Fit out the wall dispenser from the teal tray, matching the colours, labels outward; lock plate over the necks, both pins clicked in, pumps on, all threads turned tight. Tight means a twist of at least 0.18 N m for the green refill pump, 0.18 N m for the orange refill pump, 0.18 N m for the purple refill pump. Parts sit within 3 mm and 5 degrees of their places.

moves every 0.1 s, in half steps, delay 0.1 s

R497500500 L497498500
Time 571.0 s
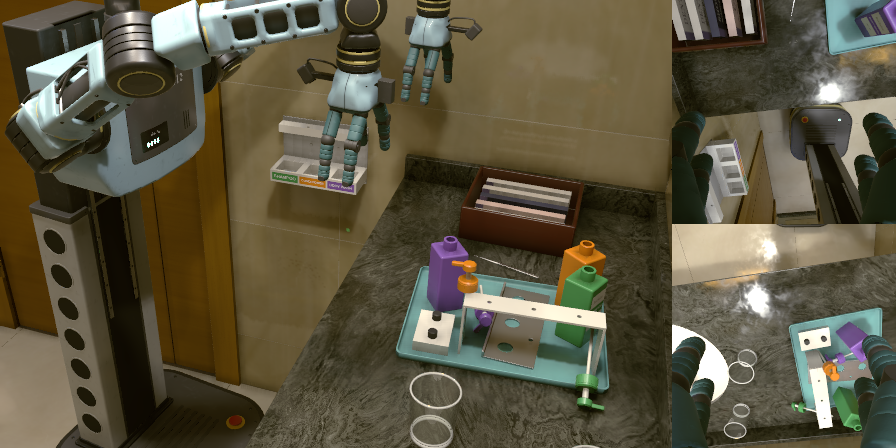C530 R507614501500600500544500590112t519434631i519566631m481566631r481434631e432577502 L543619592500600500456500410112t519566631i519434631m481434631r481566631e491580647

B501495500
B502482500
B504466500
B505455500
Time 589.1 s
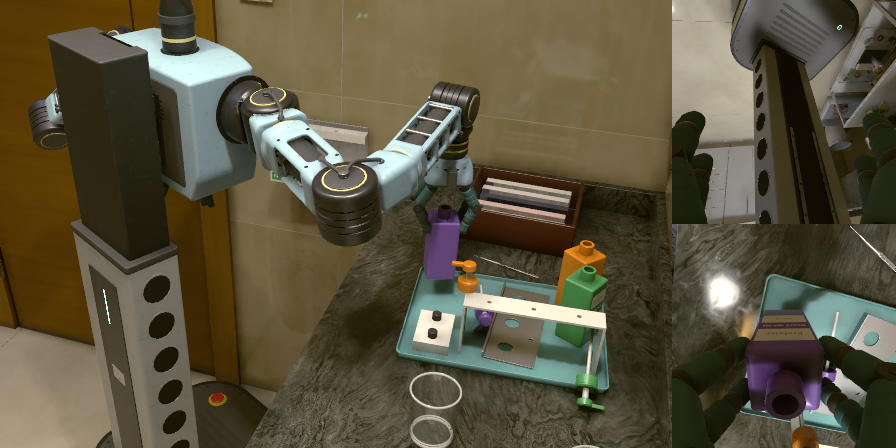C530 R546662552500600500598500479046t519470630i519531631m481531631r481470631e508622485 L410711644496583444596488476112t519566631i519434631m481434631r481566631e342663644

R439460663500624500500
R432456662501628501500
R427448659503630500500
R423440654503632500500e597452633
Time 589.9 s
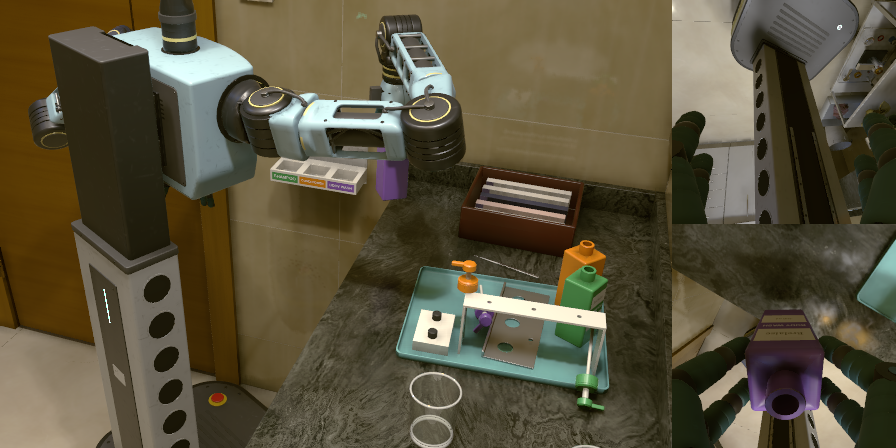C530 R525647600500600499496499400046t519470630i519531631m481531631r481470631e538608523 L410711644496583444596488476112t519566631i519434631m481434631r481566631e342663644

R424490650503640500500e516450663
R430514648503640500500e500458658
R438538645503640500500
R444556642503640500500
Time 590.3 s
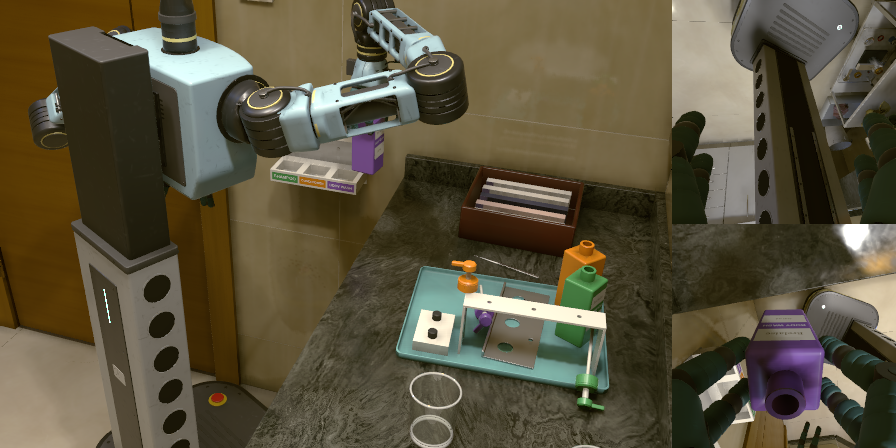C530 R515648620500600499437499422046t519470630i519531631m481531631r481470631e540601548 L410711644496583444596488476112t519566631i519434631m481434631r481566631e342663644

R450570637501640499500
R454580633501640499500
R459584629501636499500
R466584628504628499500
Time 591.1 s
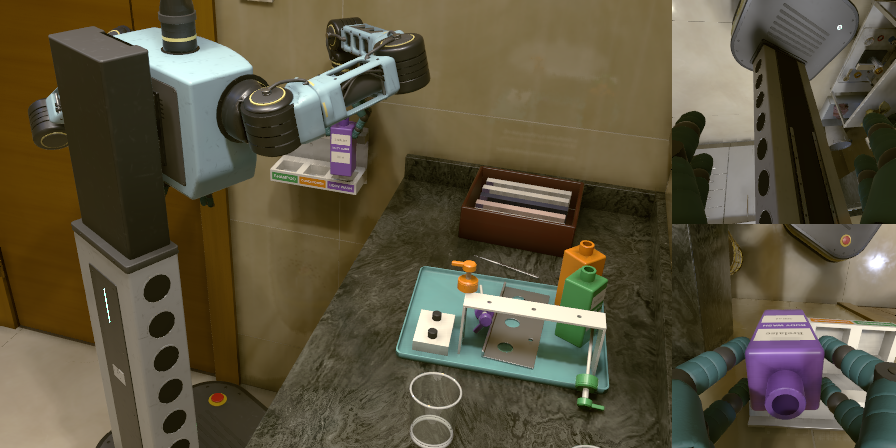C530 R505670657500600499405500530046t519470630i519531631m481531631r481470631e528607585 L410711644496583444596488476112t519566631i519434631m481434631r481566631e342663644

hold
hold
hold
hold
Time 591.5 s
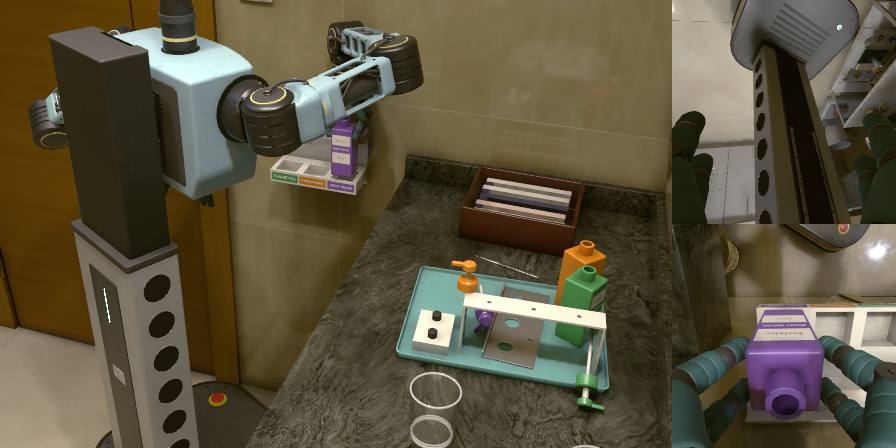C530 R506672659500600500405500532046t519470630i519531631m481531631r481470631e527608586 L410711644496583444596488476112t519566631i519434631m481434631r481566631e342663644

hold
hold
R500496497
R500494494
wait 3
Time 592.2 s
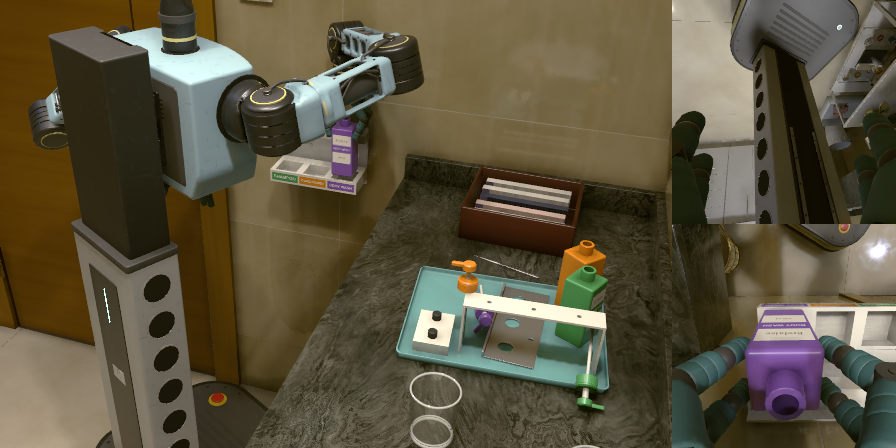C530 R506671659500600500405500532046t519470630i519531631m481531631r481470631e527608586 L410711644496583444596488476112t519566631i519434631m481434631r481566631e342663644

hold
R501498499
R501500501500502500500
R501504501
R503504503
R503504503
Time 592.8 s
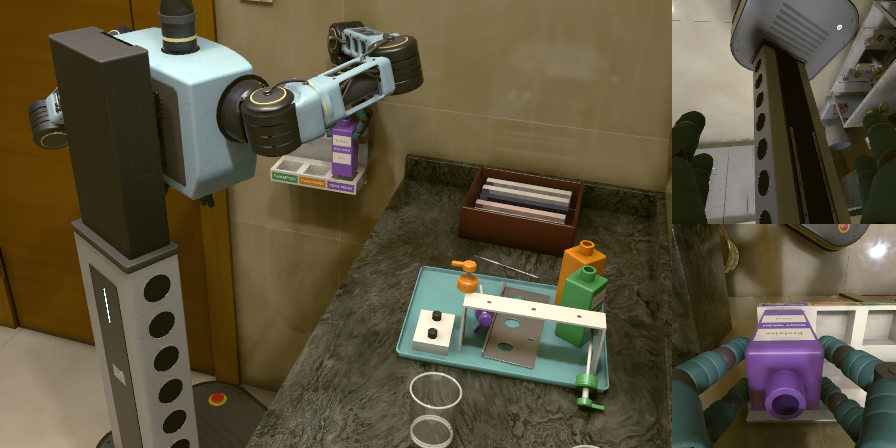C530 R506672660500600500406500533046t519470630i519531631m481531631r481470631e527608586 L410711644496583444596488476112t519566631i519434631m481434631r481566631e342663644

R504504504501502501500
R503506503
R501508501
R500510500
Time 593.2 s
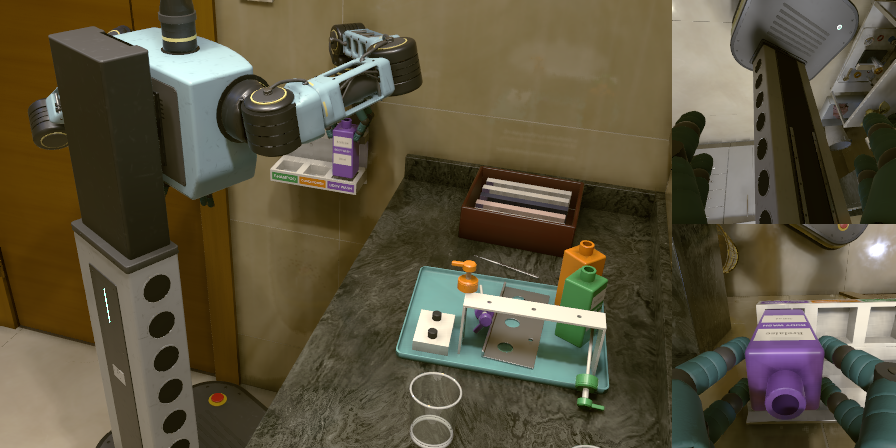C530 R507674661499600500406499534046t519470630i519531631m481531631r481470631e526609587 L410711644496583444596488476112t519566631i519434631m481434631r481566631e342663644

R499512499
R500512497
R499512496
R500512497
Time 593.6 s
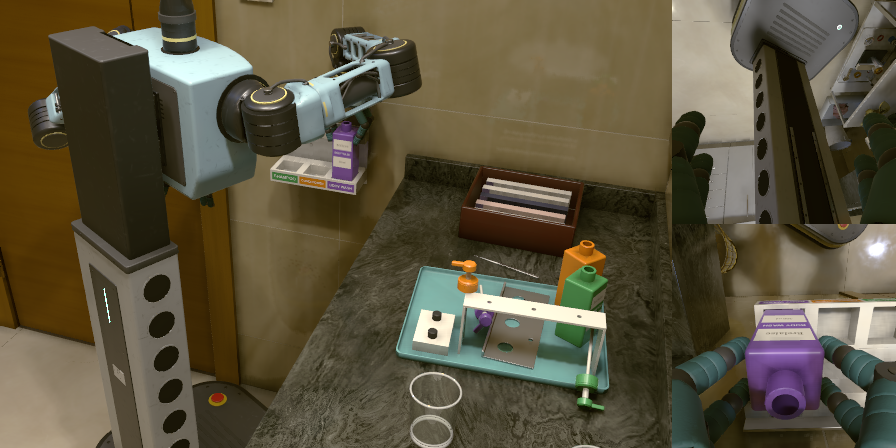C530 R507676661499600500406499534046t519470630i519531631m481531631r481470631e526610587 L410711644496583444596488476112t519566631i519434631m481434631r481566631e342663644

R500512497
R500512497
R500512497
R500512497
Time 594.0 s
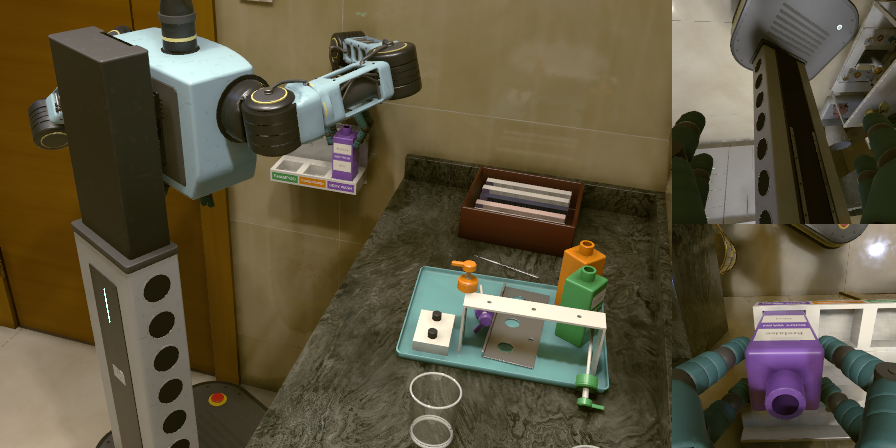C530 R507678661499600500406499534046t519470630i519531631m481532631r481470631e526611588 L410711644496583444596488476112t519566631i519434631m481434631r481566631e342663644

R500512497
R500512497
R499512496
R499510496
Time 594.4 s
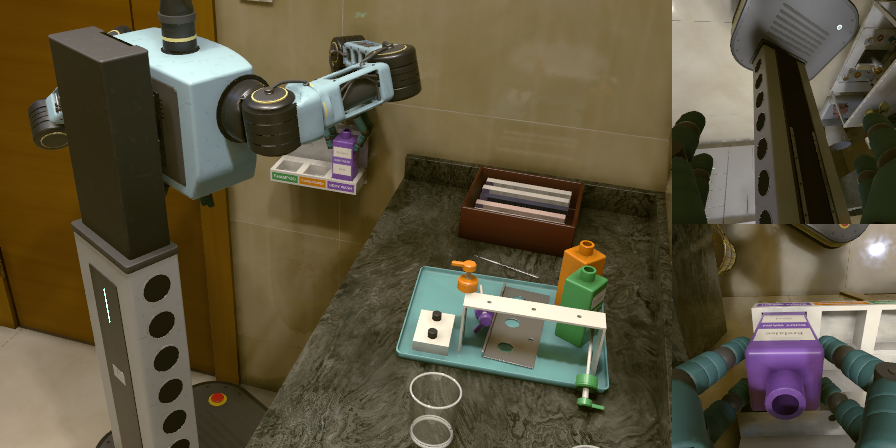C530 R507681661499600500406499534046t519470630i519531631m481532631r481470631e526612588 L410711644496583444596488476112t519566631i519434631m481434631r481566631e342663644

hold
hold
hold
R500498497
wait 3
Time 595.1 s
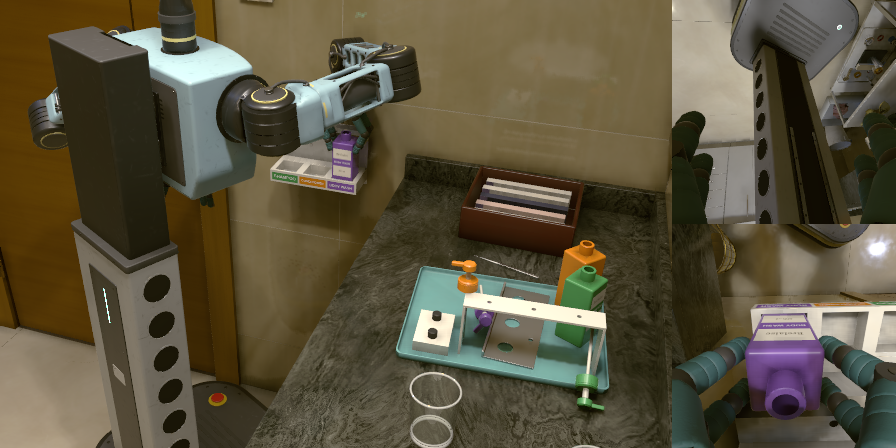C530 R507681661499600500406499534049t519468630i519533631m481533631r481468631e526613588 L410711644496583444596488476112t519566631i519434631m481434631r481566631e342663644

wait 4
Rt500519495i500468488m500468488r500531489
R500500497t500509498i500484496m500484496r500515496
R500502497t500499500i500501500m500501500r500499500
Rt500498500i500502500m500502500r500498500
R500498497t500496500i500504500m500504500r500496500
R500482497t500496500i500504500m500504500r500496500
R500460497
R502438496r500497500
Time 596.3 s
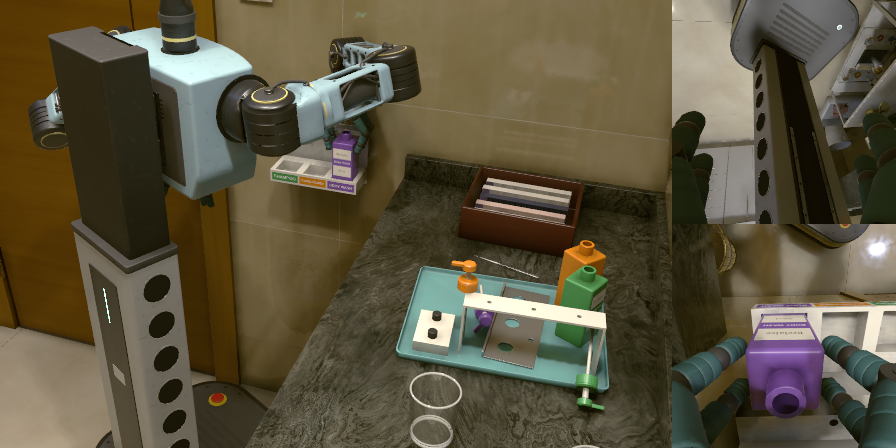C530 R507678661499600500406499534056t519464630i519537631m481537631r481465631e527612588 L410711644496583444596488476112t519566631i519434631m481434631r481566631e342663644

R507424493500496500500
R533424474497482503500t500499501
R564430451494464508500
R600450423492446512500
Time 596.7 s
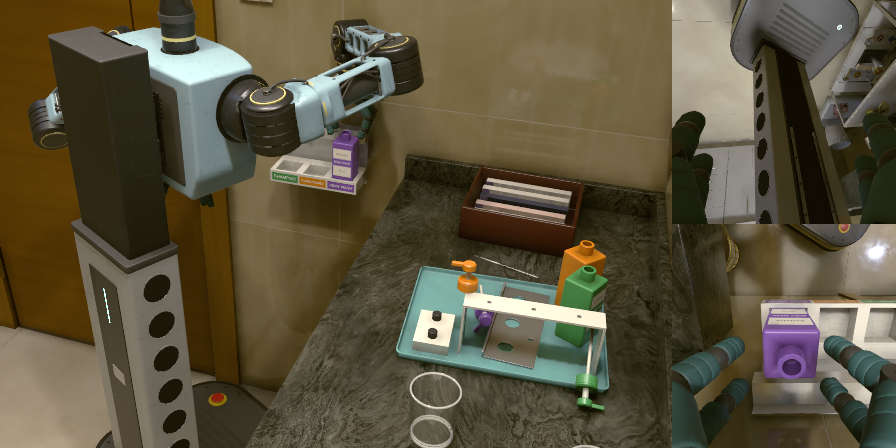C530 R511668658498600499404499527058t519463631i519537631m481537631r481463631e528607584 L410711644497583444596487476112t519566631i519434631m481434631r481566631e342663644

R624468404491432517500
R638484390492426518500
R644492385494422520500
R647496382495422521500
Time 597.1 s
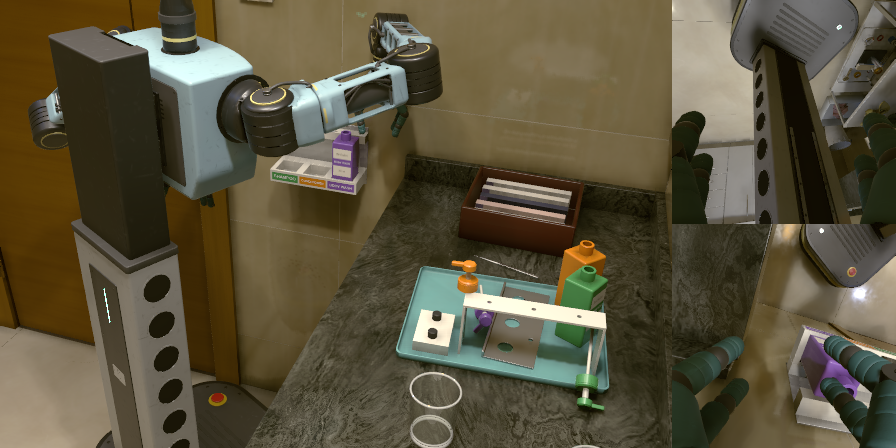C530 R533664641489599493402488485058t519463631i519537631m481537631r481463631e536608570 L410711644497583444596488476112t519566631i519434631m481434631r481566631e342663644

R647496379498420521500
R647498376501422521500
R644498373505422520500
R642498370508424517500
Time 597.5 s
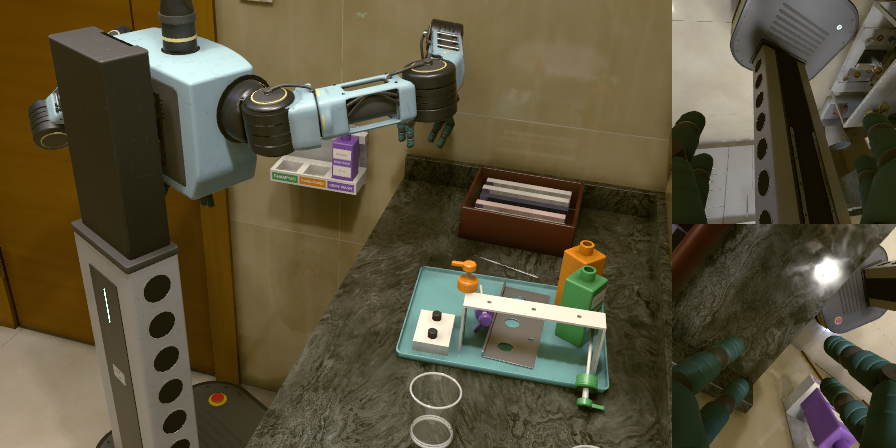C530 R553663625483598488415479451058t519463631i519537631m481537631r481463631e540611558 L410711644497583444596488476112t519566631i519434631m481434631r481566631e342663644

R638498366511424515500
R635498363514426512500
R631496362515426510500
R627496357518428508500
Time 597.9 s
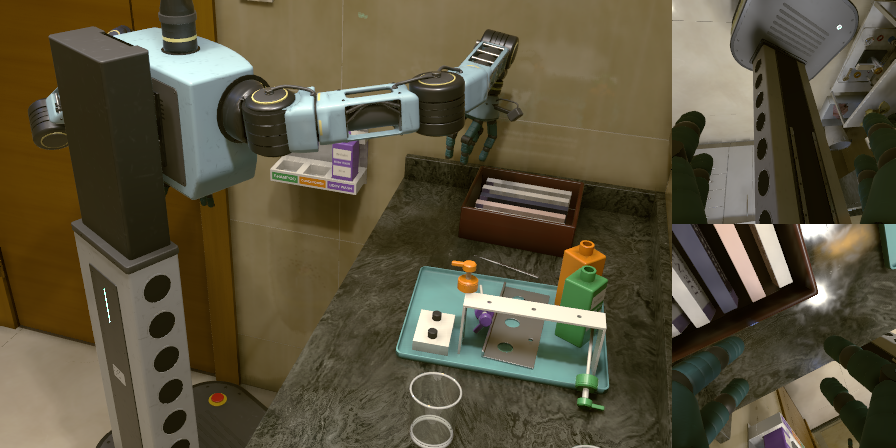C530 R576663603479597488447479418058t519463631i519537631m481537631r481463631e542613549 L410711644497583444596488476112t519566631i519434631m481434631r481566631e342663644

R622494353520428506500
R617492350521426502500
R613488345521426499500
R603486341520426495500
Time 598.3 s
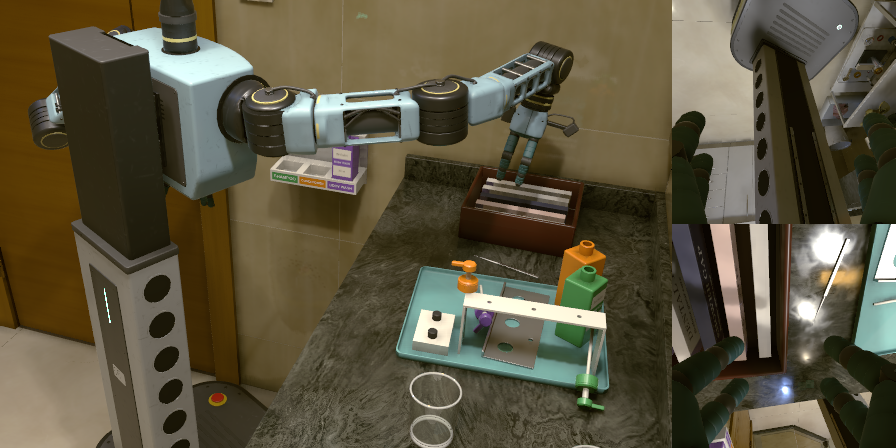C530 R595662580481598492482489402058t519463631i519537631m481537631r481463631e542613542 L410711644496583444596488476112t519566631i519434631m481434631r481566631e342663644

R596482336520426492500
R589480332519424488500
R584478332516424485500
R575478331515428481500
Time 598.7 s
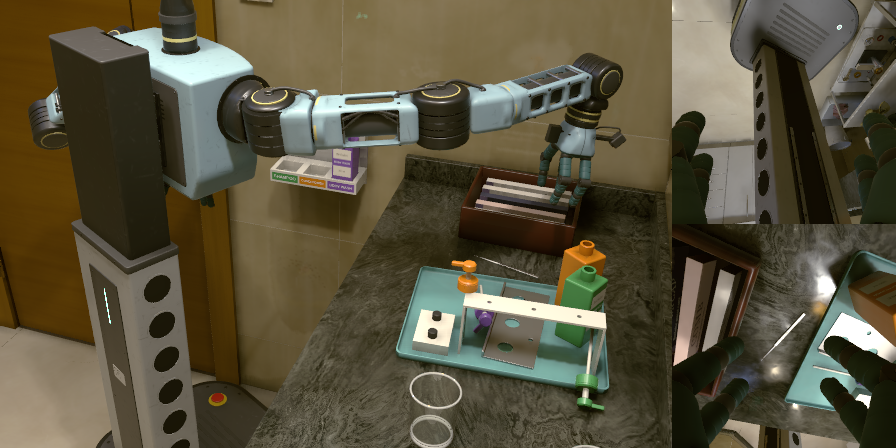C530 R609659555488599497521500402058t519463631i519537631m481537631r481463631e542612538 L410711644496583444596488476112t519566631i519434631m481434631r481566631e342663644

R563484339512434478500
R547502369508448479500
R530518406503462483500
R516520444500478489500
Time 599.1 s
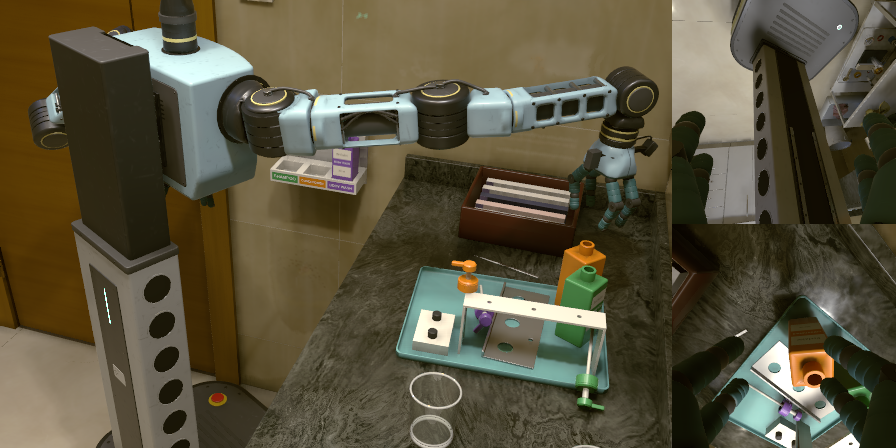C530 R616659537497600501545502411058t519463631i519537631m481537631r481463631e541612536 L410711644496583444596488476112t519566631i519434631m481434631r481566631e342663644

hold
R502504490499496496500
hold
hold
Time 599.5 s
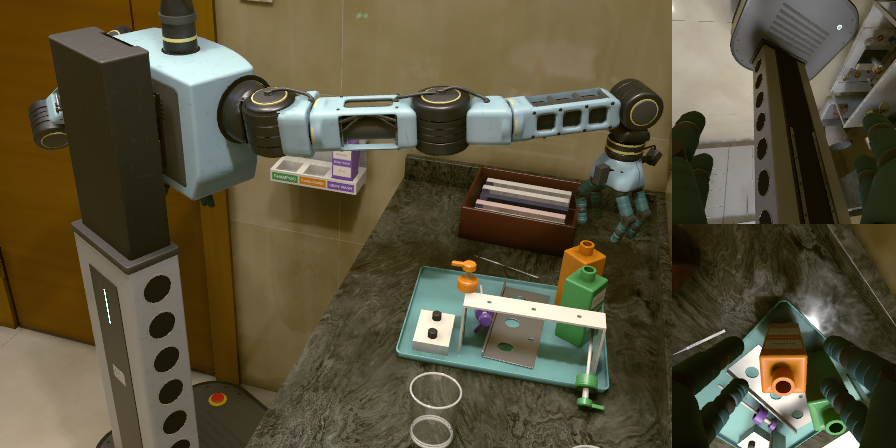C530 R617661534500600500549500413058t519463631i519537631m481537631r481463631e541613533 L410711644496583444596488476112t519566631i519434631m481434631r481566631e342663644

hold
hold
R481500488499498501500t500498500i500502500m500502500r500498500
R461506479496496501500
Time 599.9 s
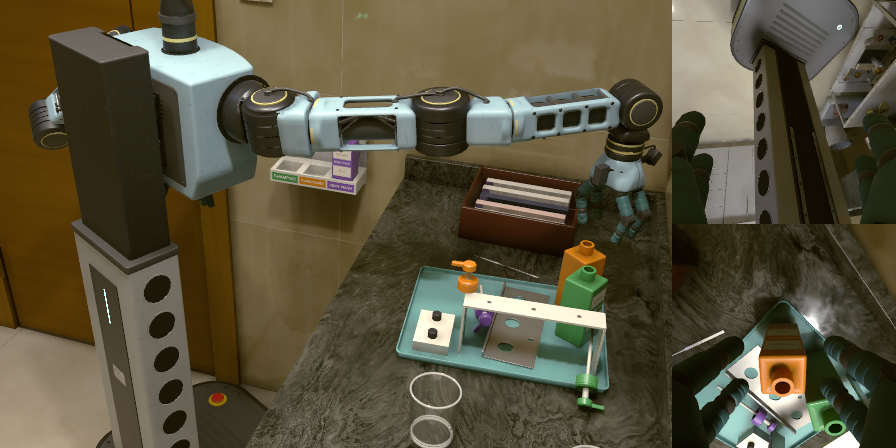C530 R617661533500600500550500413059t519462631i519538631m481538631r481463631e541613531 L410711644496583444596488476112t519566631i519434631m481434631r481566631e342663644

R447528473497496500500
R444550473501498499500
R457562483504500499500
R473560492
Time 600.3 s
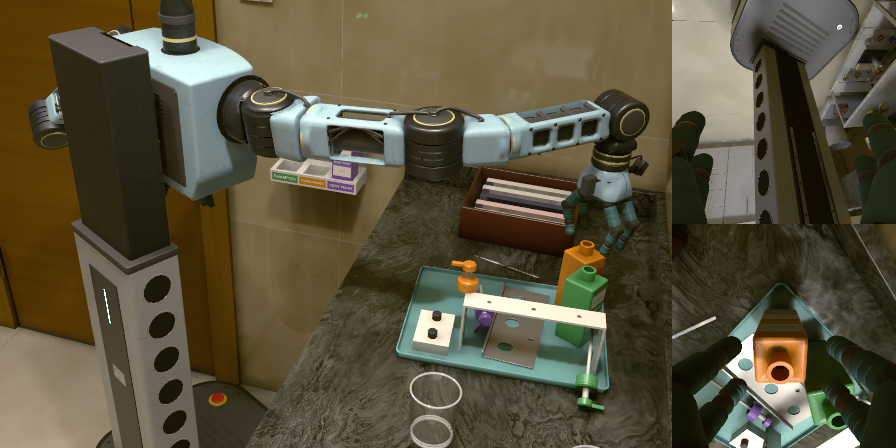C530 R610667530500600499551499414061t519461631i519539631m481539631r481462631e535616514 L410710643496583444596488476112t519566631i519434631m481434631r481566631e342663644

R487542498
hold
hold
hold
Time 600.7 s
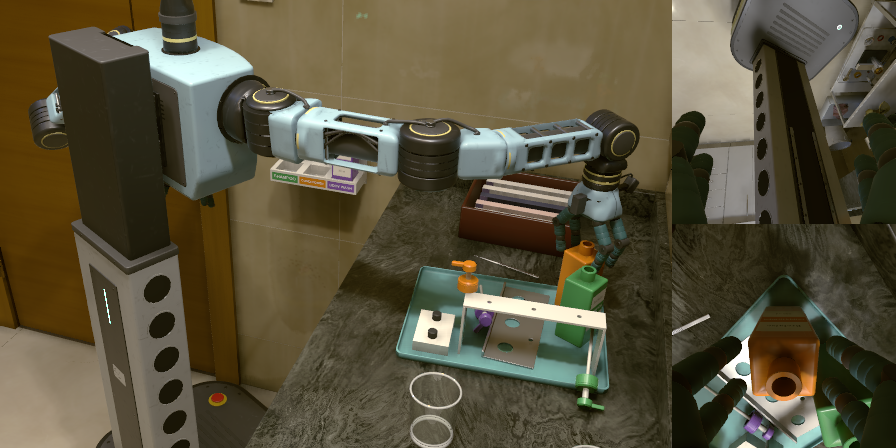C530 R609672529500600500551500414061t519461631i519539631m481539631r481462631e534618512 L410711644496583444596488476112t519566631i519434631m481434631r481566631e342663644

hold
hold
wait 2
R496498501
R494496503
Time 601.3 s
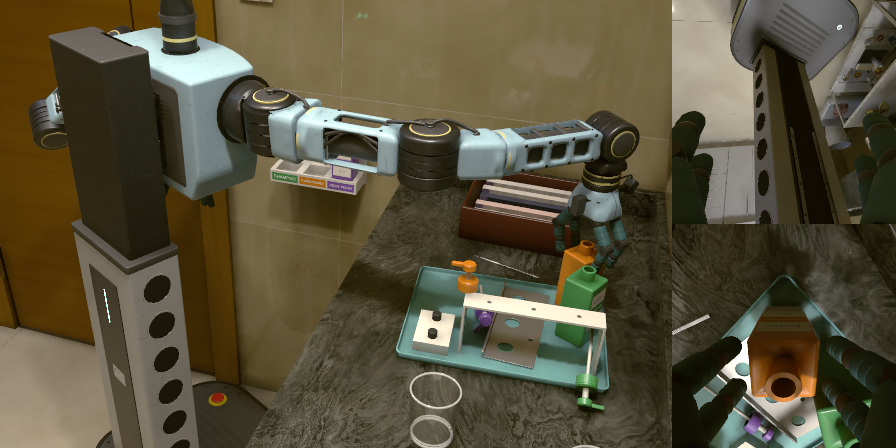C530 R609672529500600500551500414061t519461631i519539631m481539631r481462631e534618512 L410711644496583444596488476112t519566631i519434631m481434631r481566631e342663644

hold
hold
hold
Rt500505500i500495500m500495500r500505500
hold
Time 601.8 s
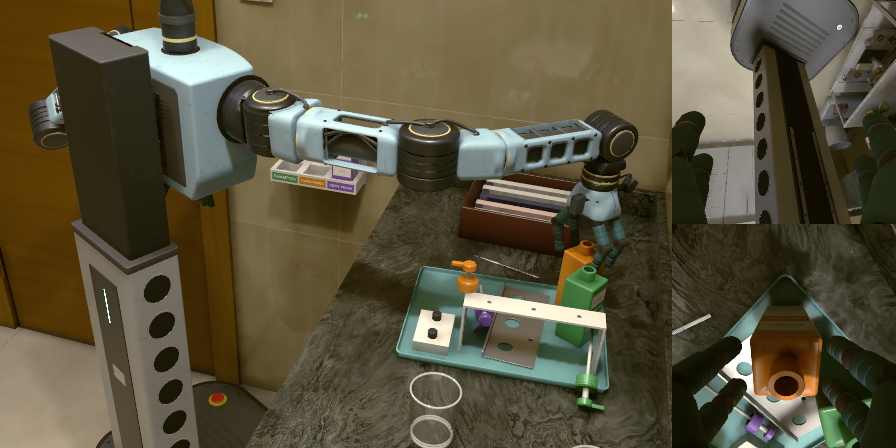C530 R609672530500600500551500414060t519462631i519538631m481538631r481462631e534618511 L410711644496583444596488476112t519566631i519434631m481434631r481566631e342663644

Rt500505500i500495500m500495500r500505500
Rt500505500i500495500m500495500r500505500
Rt500505500i500499500m500495500r500505500
Rt500505500i500501500m500495500r500505500
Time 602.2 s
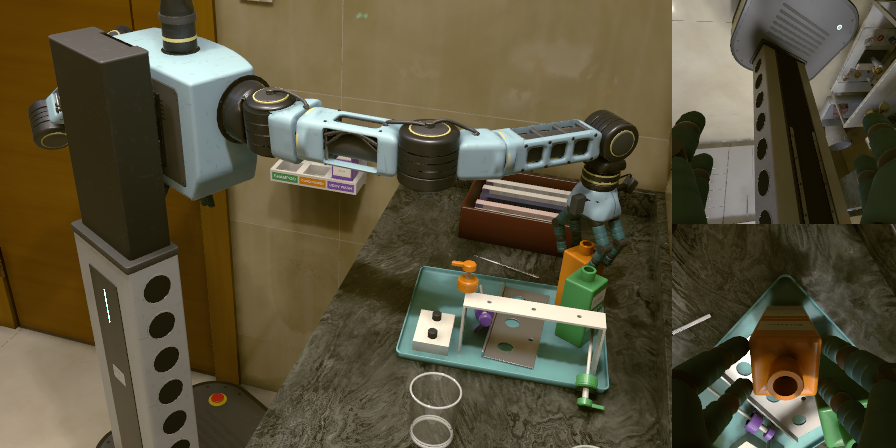C530 R609672530500600500551500414050t519469631i519535631m481534631r481468631e534618511 L410711644496583444596488476112t519566631i519434631m481434631r481566631e342663644

Rt500503499i500494499m500495499
Rt500511497i500479496m500481496r500517496
Rt500519495i500467491m500469491r500529491
Rt500522493i500465488m500465488r500533488
R496496501m500467488
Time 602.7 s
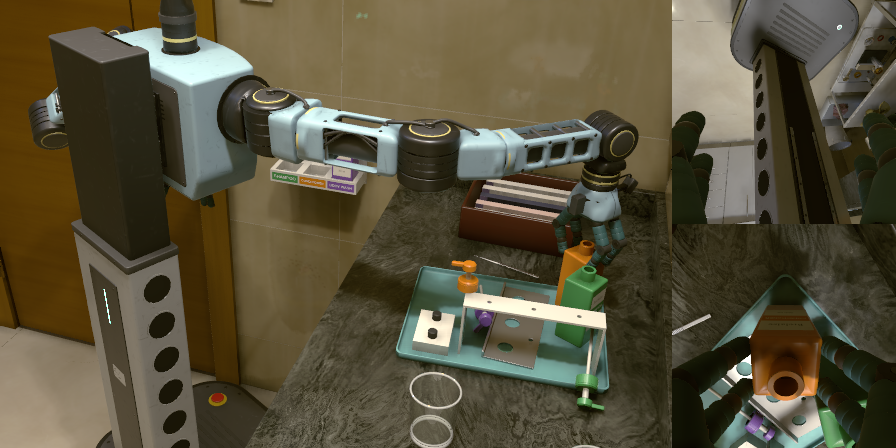C530 R609672530500600500551500414046t519470631i519532631m481531631r481470631e534618511 L410711644496583444596488476112t519566631i519434631m481434631r481566631e342663644

R496478501
R496456504500502500500
R488434528500508500500e498478504
R475418559500518500500
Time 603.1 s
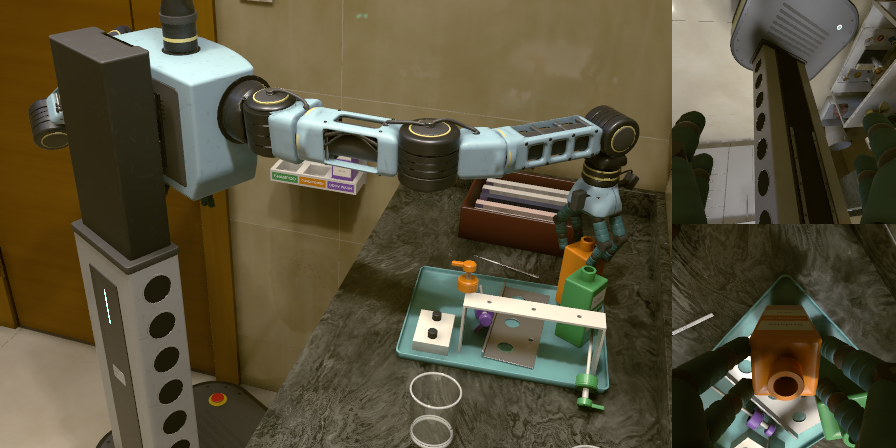C530 R608666532500600500549500413046t519470631i519532631m481532631r481470631e534616511 L410710644496583444596488476112t519566631i519434631m481434631r481566631e342663644

R456416596500530500500
R439424625500542500500
R422434642500548500500
R410440647500552500500
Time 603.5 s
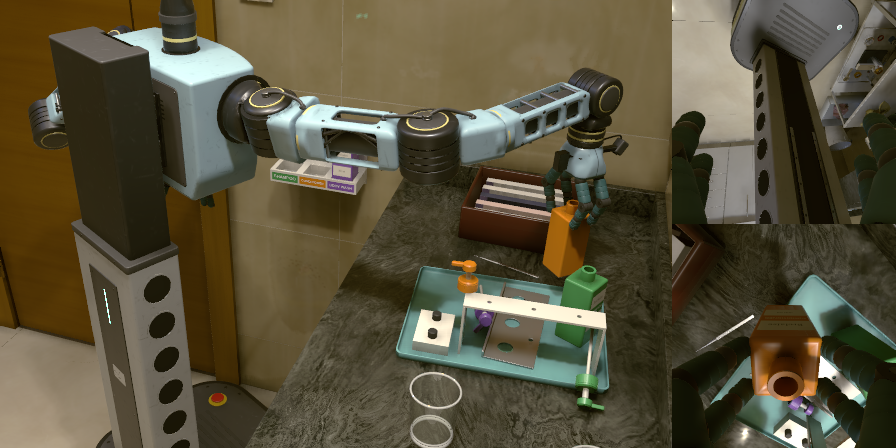C530 R599655550501600500530499404046t519470631i519532631m481532631r481470631e534613512 L410711644496583444596488476112t519566631i519434631m481434631r481566631e342663644

R399442647501554501500
R390444643503554500500
R383448642503554500500e513478532
R379452637501554501500e514474539
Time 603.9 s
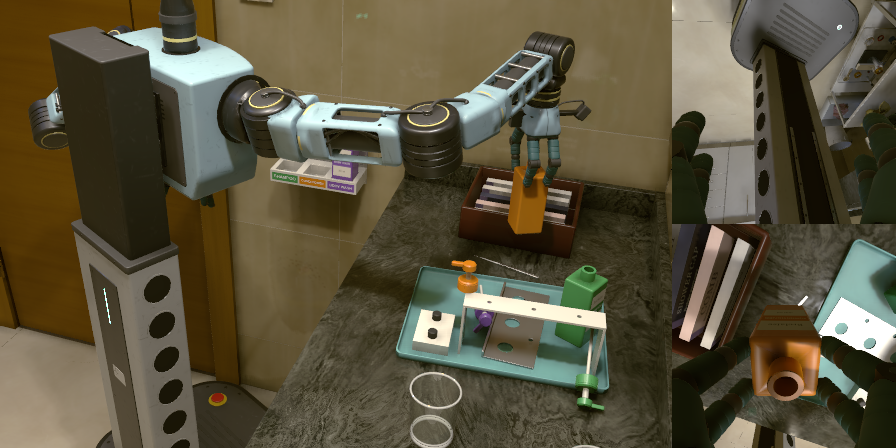C530 R586648570501600500505500400046t519471631i519532631m481532631r481470631e535611514 L410711644496583444596488476112t519566631i519434631m481434631r481566631e342663644

R374458634501556501500
R368464631500556503500
R363472628500556503500
R360480625500556503500
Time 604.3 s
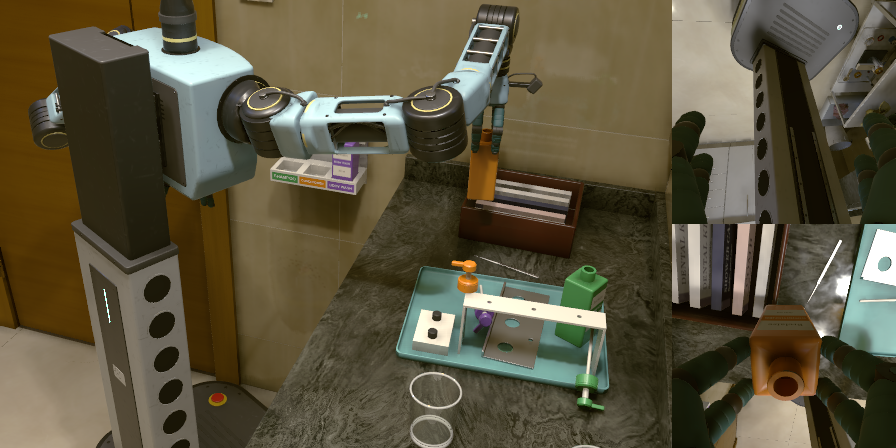C530 R567642590501600499476500403046t519471631i519532631m481532631r481470631e538607522 L410711644496583444596488476112t519566631i519434631m481434631r481566631e342663644

R359488624501558501500e516472581
R356494621501558501500e511466588
R352498617501558501500
R346502614503558503500
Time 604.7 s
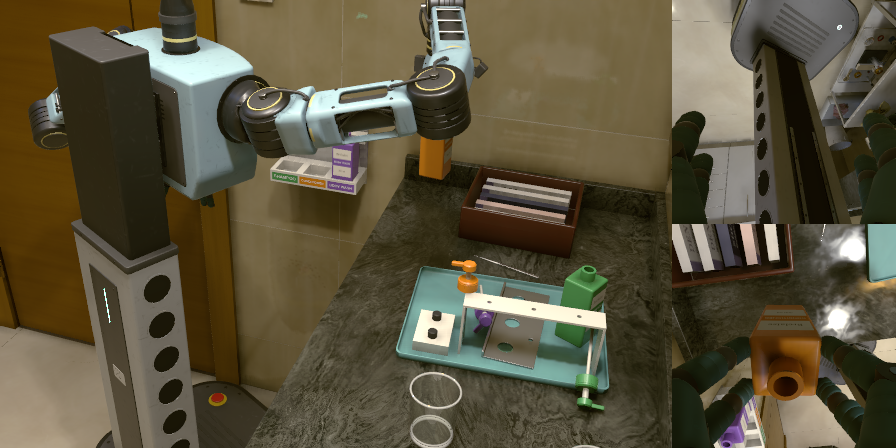C530 R545641609501600499448500415046t519471630i519532631m481532631r481470631e540603535 L410711644496583444596488476112t519566631i519434631m481434631r481566631e342663644

R344510608503560503500
R344518605503562503500
R342528601501564501500
R341536596501566501500e472476625
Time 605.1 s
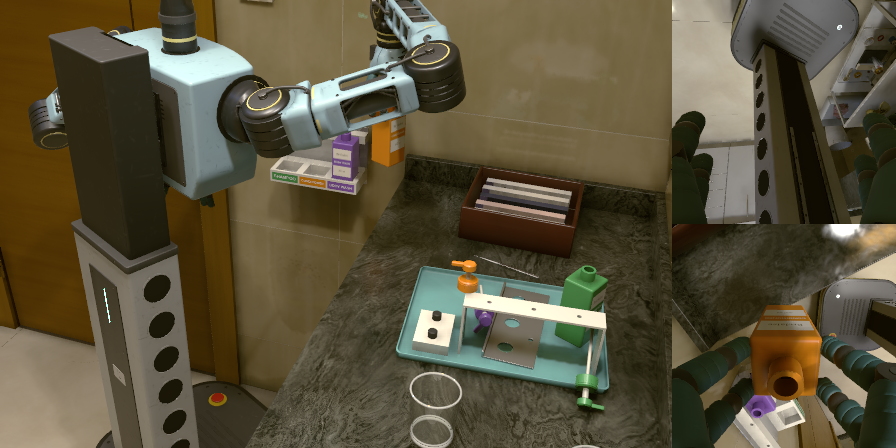C530 R519644627501600499421501439046t519471630i519532631m481532631r481470631e539599552 L410711644496583444596488476112t519566631i519434631m481434631r481566631e342663644

R341546591501568501500e462480626
R343554589501570501500e452486627
R355566594503580503500e442498631
R371576602503594503500
